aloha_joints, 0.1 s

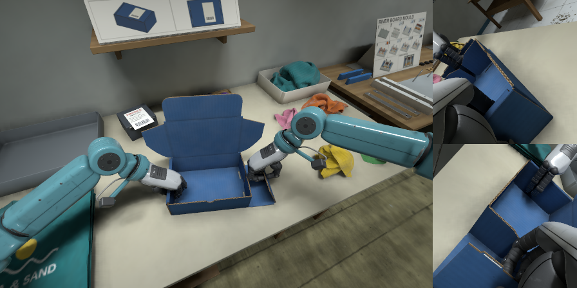R joints 80 42 -86 96 94 -61 -44, 467 -140 843, 0 -15 -99, -4 99 -15, 4, tips 17 28 106, 21 49 104, 6 44 73. L joints 37 40 -40 113 69 -73 -41, 423 129 828, 10 1 -99, -7 100 0, 3, tips 14 -36 124, 20 -55 125, 4 -55 125. Torso joints 273. Base. Head 0 47. Camera 161 0 1328, 68 0 -73, 0 -100 0
[0.649, 0.696, -0.705, 1.977, 1.201, -1.272, -0.713, 0.03, 0.014, -0.036, 0.124, 0.020, -0.055, 0.125, 0.004, -0.055, 0.125, 1.389, 0.737, -1.499, 1.684, 1.649, -1.069, -0.761, 0.04, 0.017, 0.028, 0.106, 0.021, 0.049, 0.104, 0.006, 0.044, 0.073, 0.273, 0.000, 0.000, 0.000, -0.001, 0.821]

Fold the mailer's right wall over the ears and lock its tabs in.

[0.648, 0.694, -0.707, 1.972, 1.202, -1.269, -0.718, 0.00, 0.015, -0.066, 0.111, 0.020, -0.035, 0.116, 0.004, -0.049, 0.122, 1.440, 0.680, -1.562, 1.691, 1.579, -1.094, -0.659, 0.00, 0.019, 0.043, 0.099, 0.022, 0.039, 0.099, 0.006, 0.044, 0.070, 0.273, 0.000, 0.000, 0.000, -0.001, 0.821]
